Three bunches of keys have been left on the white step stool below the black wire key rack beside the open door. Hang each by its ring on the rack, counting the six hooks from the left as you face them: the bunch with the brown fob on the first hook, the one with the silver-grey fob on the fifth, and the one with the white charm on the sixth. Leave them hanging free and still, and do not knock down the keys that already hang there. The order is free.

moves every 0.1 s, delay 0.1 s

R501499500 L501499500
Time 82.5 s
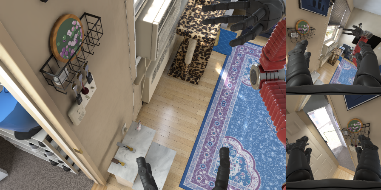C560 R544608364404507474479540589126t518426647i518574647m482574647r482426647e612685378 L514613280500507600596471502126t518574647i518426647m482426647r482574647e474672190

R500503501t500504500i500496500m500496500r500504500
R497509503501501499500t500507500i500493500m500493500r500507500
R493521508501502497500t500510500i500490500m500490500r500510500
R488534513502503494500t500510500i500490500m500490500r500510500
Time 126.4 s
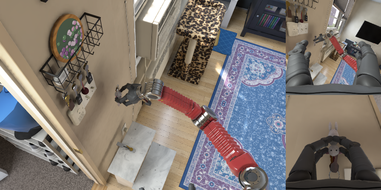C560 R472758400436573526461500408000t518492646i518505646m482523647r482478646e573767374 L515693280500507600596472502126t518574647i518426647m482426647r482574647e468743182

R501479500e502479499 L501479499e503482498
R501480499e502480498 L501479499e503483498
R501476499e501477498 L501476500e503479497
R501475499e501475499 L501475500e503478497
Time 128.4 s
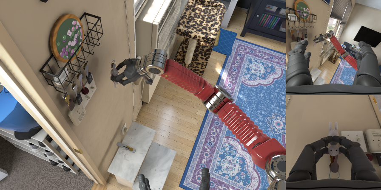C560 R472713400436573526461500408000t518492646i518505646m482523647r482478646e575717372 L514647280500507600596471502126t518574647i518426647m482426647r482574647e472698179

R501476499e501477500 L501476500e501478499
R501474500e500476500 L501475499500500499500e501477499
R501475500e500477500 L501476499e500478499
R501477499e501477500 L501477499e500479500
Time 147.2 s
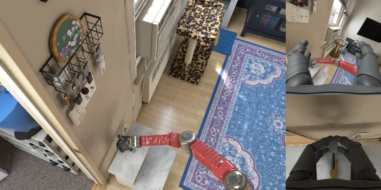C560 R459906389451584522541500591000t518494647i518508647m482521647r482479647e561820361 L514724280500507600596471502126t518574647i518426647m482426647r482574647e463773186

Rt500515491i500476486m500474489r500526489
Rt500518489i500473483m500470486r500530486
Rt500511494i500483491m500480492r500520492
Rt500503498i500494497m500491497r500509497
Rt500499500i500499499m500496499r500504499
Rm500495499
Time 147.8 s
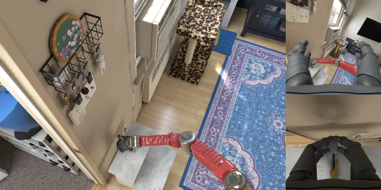C560 R459906388450584523541500591000t518494646i518507646m482520646r482480646e561820361 L514724280500507600596471502126t518574647i518426647m482426647r482574647e463773186

Rt500500499
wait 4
Rt500502500
hold
hold
Ri500497499
hold
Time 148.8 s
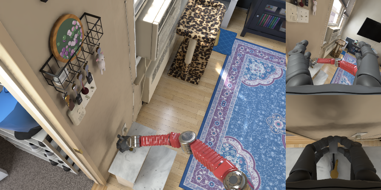C560 R459906389450584523541500591000t518494646i518507645m482520647r482479646e561820361 L514724280500507600596471502126t518574647i518426647m482426647r482574647e463773186

Rt500502499
hold
hold
hold
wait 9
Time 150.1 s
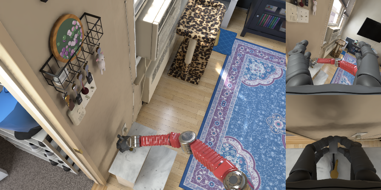C560 R459906388450584523541500591000t518494646i518507645m482520647r482479646e561820361 L514724280500507600596471502126t518574647i518426647m482426647r482574647e463773186

hold
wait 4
R501496500
R501490499
R502478499
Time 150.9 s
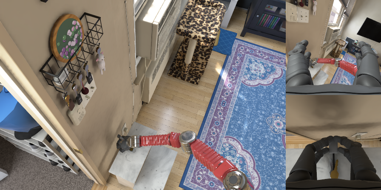C560 R460905388451584522541500591000t518494646i518507645m482520647r482479647e562820362 L514724280500507600596470502126t518574647i518426647m482426647r482574647e463773186

R504466499
R508455497498502502500
R511447495496505503500
R514443496493512505500
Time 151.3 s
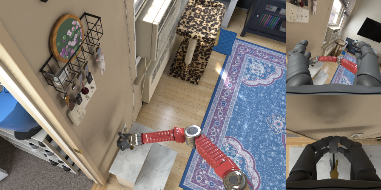C560 R462887387449583522544503590000t518494646i518507645m482520647r482479647e571813370 L514724280500507600596471502126t518574647i518426647m482426647r482574647e463773186

R515443496489518508500
R515445495485522510500
R515446495484524511500
R514446495483525511500
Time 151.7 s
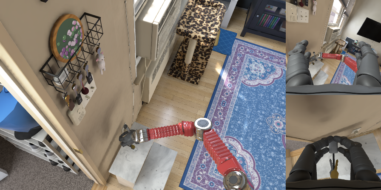C560 R468864385445580523567526570000t518494646i518507645m482520647r482479647e582807376 L514724280500507600596471502126t518574647i518426647m482426647r482574647e463773186

R514447496483525511500
R513446496483526511500
R512447496483525511500
R509447498482524511500
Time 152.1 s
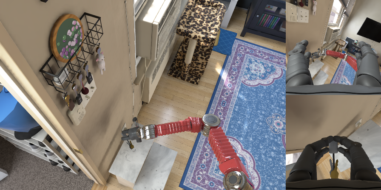C560 R474842383441576525580551533000t518494646i518507645m482520647r482479647e590803379 L514724280500507600596471502126t518574647i518426647m482426647r482574647e463773186

R506445500480524512500
R504445500480523512500e502488504
R503446500481523512500e500488504
R503446500481523512500
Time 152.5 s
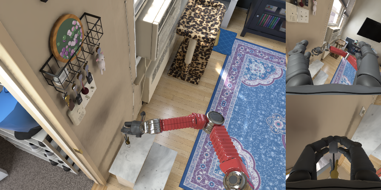C560 R475822384437573525574567494000t518494646i518507645m482520647r482479647e592799381 L514724280500507600596471502126t518574647i518426647m482426647r482574647e463773186

R503446500480523513500
R502447500480522513500
R502446500480522512500
R502447500480522512500
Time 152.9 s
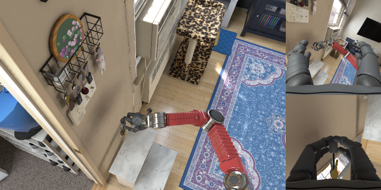C560 R476797384432568527549570448000t518494646i518507645m482520647r482480647e588795382 L514724280500507600596471502126t518574647i518426647m482426647r482574647e463773186

R501446501480522512500
R499447502480521512500
R496445503478521513500
R494447504478520513500
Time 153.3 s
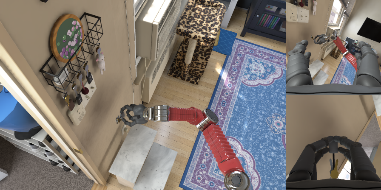C560 R475775385428563529516555418000t518494646i518507645m482520647r482479647e578791381 L514724280500507600596471502126t518574647i518426647m482426647r482574647e463773186

R492446504478520514500
R492447504478519514500
R492447504478519513500
R492449505479518513500
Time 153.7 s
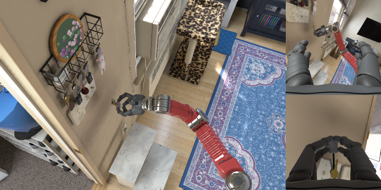C560 R472752387425559530482525405000t518494646i518507645m482520647r482479647e564783378 L514724280500507600596471502126t518574647i518426647m482426647r482574647e463773186

R493454504482516512500
R495466503487512509500
R498478501492508505500
R499489500496504503500
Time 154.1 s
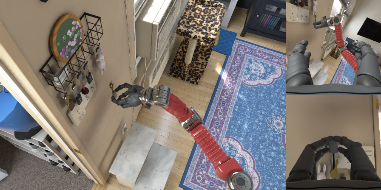C560 R469738388423555532462501407000t518494646i518507645m482520647r482479647e556776374 L514724280500507600596471502126t518574647i518426647m482426647r482574647e463773186

hold
hold
hold
hold
hold
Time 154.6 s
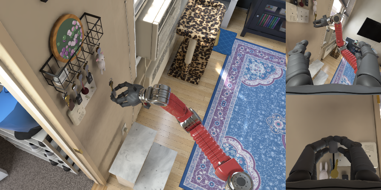C560 R469737388423554532461500408000t518494646i518507645m482520647r482479647e556775374 L514724280500507600596471502126t518574647i518426647m482426647r482574647e463773186

R502497499 L502497499
R502492499e503493501 L502493499e501495499
R502485499e506485501 L503486499500500501500e503489498
R503478499e507478500 L503480499e504483496
R503474499e506474499 L503476499e505479495
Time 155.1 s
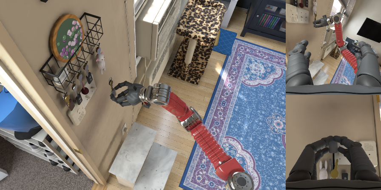C560 R469733388422554532461500408000t518494646i518507645m482520647r482479647e557769374 L515720280500507600596471502126t518574647i518426647m482426647r482574647e464768185

R502471500500500500500e505471498 L501472499e505476496
R501469500e505470498 L501470500e505474497
R501473499e504473498 L502473499e504477496
R501476499e504476498 L501476499e504480496
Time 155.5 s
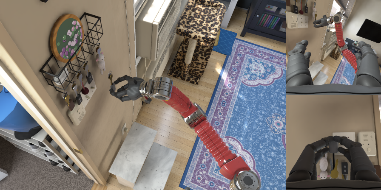C560 R470721388422554532461500408000t518494646i518507645m482520647r482479647e559757373 L515709280500507600596471502126t518574647i518426647m482426647r482574647e466757184

R500477500e504477499 L500477500e504481496
R501478500e505477499 L501478500e504481496
R501477500e504476499 L501477500e504480496
R501475499e504475499 L500475499e504479496
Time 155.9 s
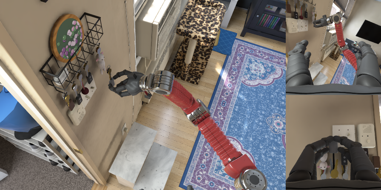C560 R469712388423554532461500408000t518494646i518507645m482520647r482479647e561746373 L515700280500507600596471502126t518574647i518426647m482426647r482574647e468748183

R501477499e504477499 L500477499e503480496
R501480500e503479499 L501480500e503482497
R500478500e503477499 L501478500e503481498
R500477500e503477499 L501478500e503481497
